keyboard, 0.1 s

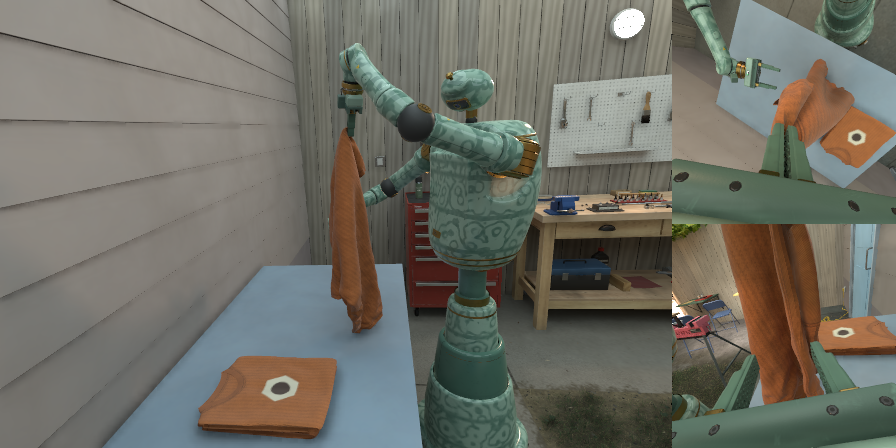R 5 394 1333, 9 18 -98, -100 0 -10, 61. L 46 7 1163, -10 94 32, 8 33 -94, 3. Base. Camera 723, -2 25 97, 100 7 0

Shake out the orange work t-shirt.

R> a6 s1 x4 L> x3
